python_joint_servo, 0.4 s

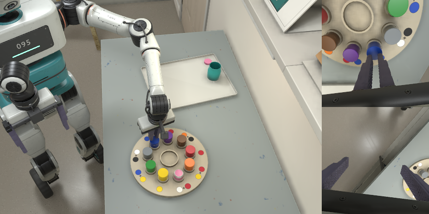R joints 116 25 -95 87 -67 97 -118, 466 -100 313, 0 0 -100, 0 100 0, 128. L joints 91 28 -107 59 -77 88 16, 544 257 80, -20 5 -98, -22 -98 0, 13. Torso joints 376. Camera 1108 -157 1123, -49 39 -78, 62 79 1
right.servo_j([2.023, 0.434, -1.659, 1.510, -1.167, 1.698, -2.057])
right.gripper.move(0.128)
left.servo_j([1.593, 0.493, -1.872, 1.032, -1.345, 1.534, 0.285])
left.gripper.move(0.013)
torso.move(0.376)

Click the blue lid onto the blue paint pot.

right.servo_j([2.023, 0.433, -1.659, 1.509, -1.167, 1.698, -2.058])
left.servo_j([1.579, 0.488, -1.873, 1.022, -1.349, 1.523, 0.281])
